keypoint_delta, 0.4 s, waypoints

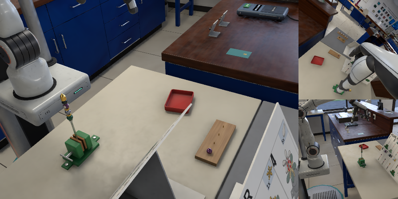R -114 197 631, 0 100 0, 82 0 -57, 97, tips 21 -16 175, 22 143 178, 9 62 113, -15 57 99, -31 53 98. Camera 579, -5 61 79, 100 8 0

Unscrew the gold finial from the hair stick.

R500501500507500494492501504t500508501i500493500m500500493r501500495l501503486
